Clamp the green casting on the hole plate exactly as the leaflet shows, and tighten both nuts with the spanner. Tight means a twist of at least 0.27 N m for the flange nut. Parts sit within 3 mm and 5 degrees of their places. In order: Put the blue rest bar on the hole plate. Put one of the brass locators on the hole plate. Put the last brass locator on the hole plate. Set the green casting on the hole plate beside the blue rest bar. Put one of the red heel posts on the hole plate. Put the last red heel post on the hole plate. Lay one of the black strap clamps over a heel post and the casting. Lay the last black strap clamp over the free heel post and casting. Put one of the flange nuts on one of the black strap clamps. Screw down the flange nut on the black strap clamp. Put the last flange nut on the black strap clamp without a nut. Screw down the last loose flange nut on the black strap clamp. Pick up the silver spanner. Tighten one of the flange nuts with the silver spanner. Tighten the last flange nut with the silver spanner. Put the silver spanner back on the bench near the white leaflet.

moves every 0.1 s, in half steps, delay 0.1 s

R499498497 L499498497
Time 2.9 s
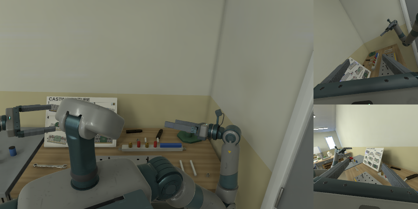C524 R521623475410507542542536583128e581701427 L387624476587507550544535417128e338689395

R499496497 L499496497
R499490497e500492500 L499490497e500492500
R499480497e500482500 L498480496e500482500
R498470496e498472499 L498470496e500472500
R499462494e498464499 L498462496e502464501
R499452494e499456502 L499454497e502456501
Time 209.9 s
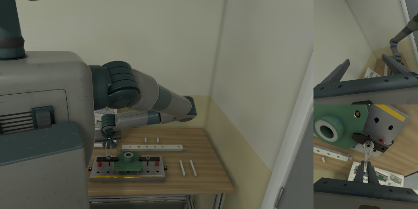C524 R440681505484584552404499472012e533605471 L352549482587507550544535417128e302614401

R531500501499538497500
R530500498499538497500
R530500498501536498500
R531500497501536498500e479516503
R530500494498536499500
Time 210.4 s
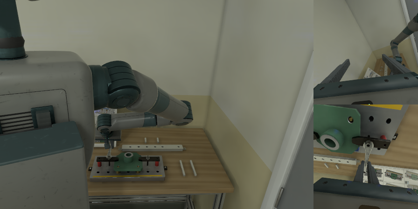C524 R446681506499584554400499500012e530609470 L352549482587507550544535417128e302614401

R530500494498536499500
R530500491498536499500
R528500490499534497500
R527500489499532497500
R525500488499530497500
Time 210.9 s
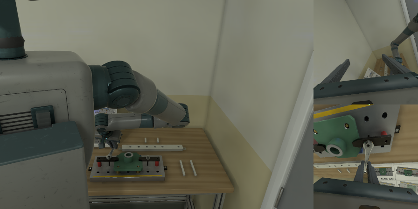C524 R451681506512584553403499523012e527612470 L352549482587507550544535417128e302614401

R522500488498526499500
R517500489498520499500
R511498491498514499500
R508498491
hold
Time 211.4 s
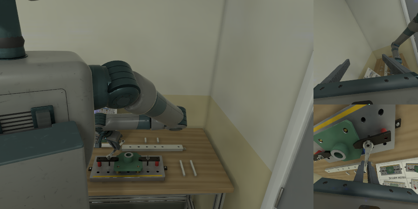C524 R454681505520584550408498540012e525615469 L352549482587507550544535417128e302614401

hold
R501500496498496499500
R497500501498490499500
R498498511
R499496523
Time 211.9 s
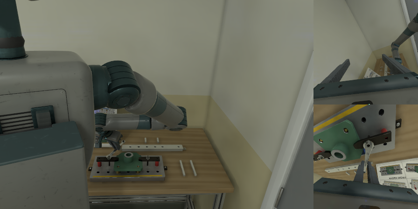C524 R454682505519584550407499538012e525614469 L352549482587507550544535417128e302614401

R503486528501496498500
R504476527501490498500
R512462515501470498500e541450510
R522452507500450500500
R539456502500436500500
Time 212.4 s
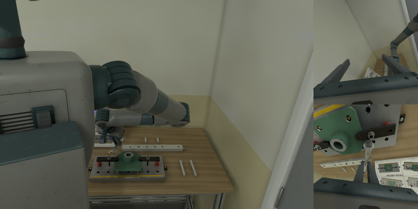C524 R455677510514584552404500526012e528610470 L352549482587507549544535417128e302614401

R552468501499432502500
R559484501499430502500
R561490502499430502500
R562496500500428500500
R562498498502430501500
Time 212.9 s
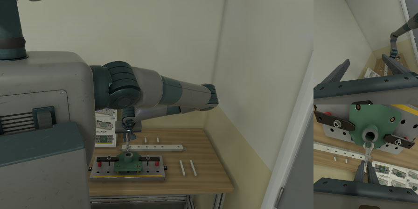C524 R467672511486584552404500473012e552585463 L352549482587507550544535417128e302614401

R553510496502442501500
R541522496499456502500
R524534497500474500500
R511538498500488500500
R508534491
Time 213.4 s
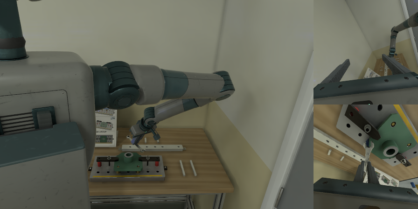C524 R477677511467584543420499440012e563570455 L352549482587507550544535417128e302614401

R512526486
R515514484
R514504486
R509498489
hold
